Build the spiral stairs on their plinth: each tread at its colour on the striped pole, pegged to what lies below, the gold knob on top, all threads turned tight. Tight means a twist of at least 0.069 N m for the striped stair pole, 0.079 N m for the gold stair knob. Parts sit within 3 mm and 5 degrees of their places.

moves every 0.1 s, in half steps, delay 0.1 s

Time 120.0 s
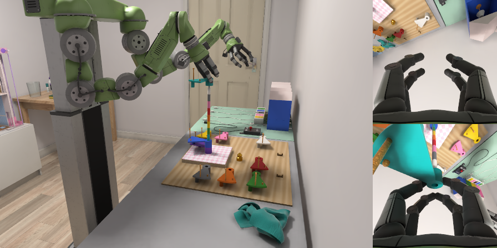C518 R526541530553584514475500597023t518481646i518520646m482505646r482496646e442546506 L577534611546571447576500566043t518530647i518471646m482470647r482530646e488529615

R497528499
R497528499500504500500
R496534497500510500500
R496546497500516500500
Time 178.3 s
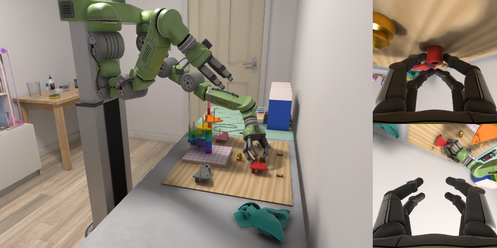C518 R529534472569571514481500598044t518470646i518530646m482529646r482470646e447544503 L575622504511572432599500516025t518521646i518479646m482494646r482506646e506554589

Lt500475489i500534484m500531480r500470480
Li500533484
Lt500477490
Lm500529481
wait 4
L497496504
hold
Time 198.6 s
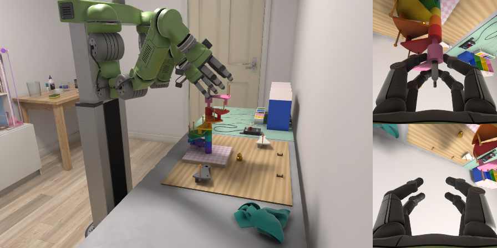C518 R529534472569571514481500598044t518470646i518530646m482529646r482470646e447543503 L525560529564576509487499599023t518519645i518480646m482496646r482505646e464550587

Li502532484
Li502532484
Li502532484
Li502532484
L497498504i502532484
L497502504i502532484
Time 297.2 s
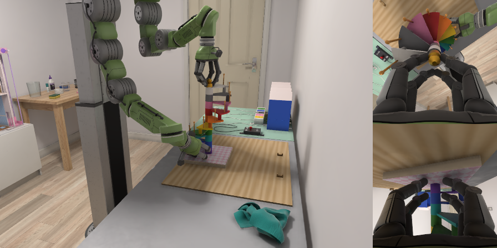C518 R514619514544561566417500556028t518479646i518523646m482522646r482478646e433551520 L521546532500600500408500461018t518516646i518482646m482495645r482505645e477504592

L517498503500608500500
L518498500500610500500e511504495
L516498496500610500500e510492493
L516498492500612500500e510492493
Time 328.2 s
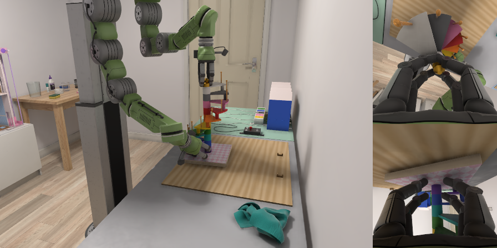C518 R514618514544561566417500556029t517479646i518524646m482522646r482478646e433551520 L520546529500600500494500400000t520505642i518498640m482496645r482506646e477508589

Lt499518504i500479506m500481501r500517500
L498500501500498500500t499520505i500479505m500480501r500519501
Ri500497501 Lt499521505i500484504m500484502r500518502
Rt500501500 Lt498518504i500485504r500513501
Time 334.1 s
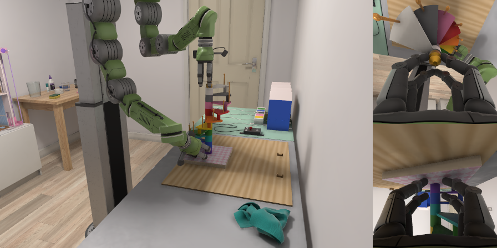C518 R514619514544561566417500556026t518480646i518522645m482522646r482478646e433551520 L519547529500600500479500402018t520517646i518482646m482495645r482505645e477509589

L500500500500500500500
hold
hold
hold
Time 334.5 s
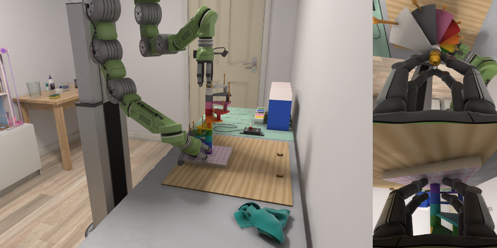C518 R514619514544561566417500556026t518480646i518522645m482522646r482478646e433551520 L519547529500600500480500402018t520517646i518482646m482495645r482505645e477509589

hold
Lt499480491i501531484m500528482r500472482
R497506504 Lt499490496i500516494m500514493r500486493
R499502503 Lt500501500i500500501m500501500r500499500
R499500503 Li500499500m500499500r500501500
Lt500501500i500499500m500499500r500501500
Lt500502500i500499499m500499499r500501499
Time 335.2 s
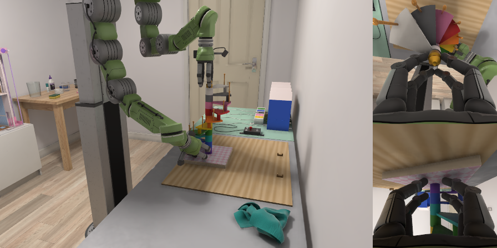C518 R514619514544561566417500556026t518479646i518522646m482522646r482478646e433551521 L519547529500600500479500402023t520518646i518479647m482493646r482507646e477509589

R498500501 Lt500503500i500498499m500497499r500503499
R491496491t500498500 Lt499510500i500492499m500486500r500514500
R483490479 L497496504t499513501i500486500m500479501r500521501
R477484467i500501500m500501500r500499500 L497476504t499509500i500490500m500481501r500519501
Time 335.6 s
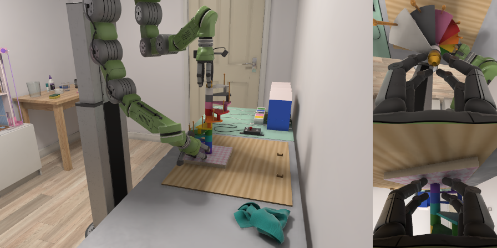C518 R512618512544561566417500556028t518478646i518522646m482522646r482478646e432551520 L519547529500600500479500402039t519527646i518472646m482482646r482518646e477509589

R469480460 L500454504499498498500t499503501i500496501
R456466453 L507442510489488492500t499499500i500502500
R446452449500502500500 L515444521475476486500
R434438457 L532456547464468482500i500502500
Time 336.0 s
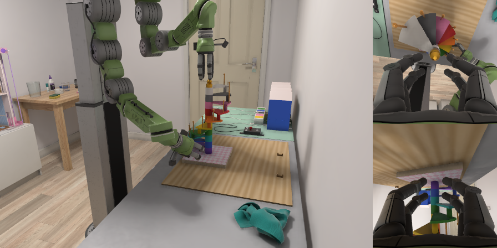C518 R503611501545561565418500557030t518477646i518523646m482523646r482477646e429550519 L521536530506599491488492401045t518530647i518469646m482470646r482529646e475506593

R428432473500502500500 L545468569458464483500e486568567
R437440485500498500500 L537480575457460486500e480574568
R453452490 L523486569460460491500
R477472494 L514488551468466494500
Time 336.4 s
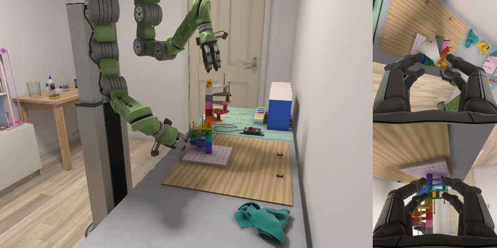C518 R490598496545561565418501557030t518477646i518523646m482523646r482477646e424549522 L529531544523591465514461409044t518530647i518470647m482470646r482530646e470520608

L512492534475474495500
L516492532478478495500
R500500500500498500500 L518490540480482496500
R498498501500498500500 L511490530488488499500
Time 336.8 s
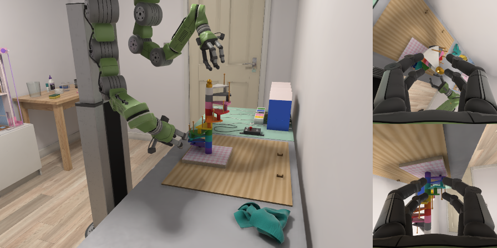C518 R489598495544561565417500556030t518477646i518523646m482523646r482477646e424549522 L533528551533583454527445421044t518530647i518470647m482470646r482530646e465527616

hold
hold
hold
R498500501
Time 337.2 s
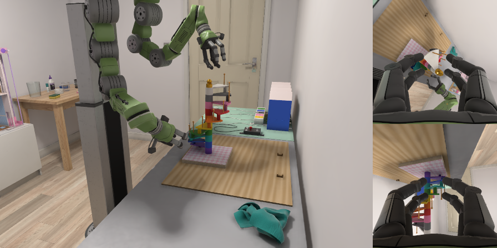C518 R489597496544561566417500556030t518477646i518523646m482523646r482477646e425548521 L534528553534582453529444422044t518530647i518470647m482470646r482530646e465527616

L498500501
hold
L497502504
hold
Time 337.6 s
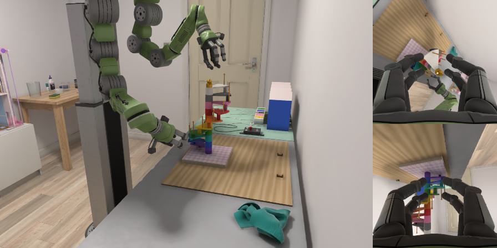C518 R489598496544561566417500556030t518477646i518523646m482523646r482477646e425548521 L534528553534582454529444422044t518530647i518470647m482470646r482530646e465527616

hold
hold
hold
hold
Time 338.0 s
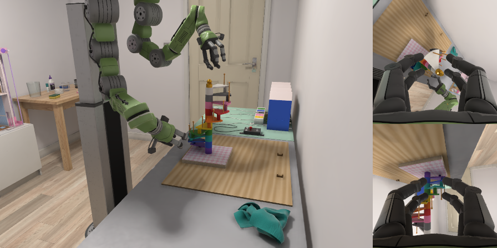C518 R489598496544561566417500556030t518477646i518523646m482523646r482477646e425548521 L533528553534582454529444422044t518530647i518470647m482470646r482530646e465527616

hold
hold
hold
hold
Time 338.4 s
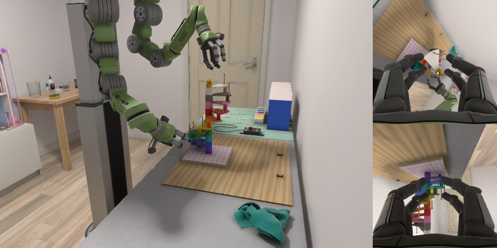C518 R489598496544561566417500556030t518477646i518523646m482523646r482477646e425548521 L533528553534582454529444422044t518530647i518470647m482470646r482530646e465527616

done
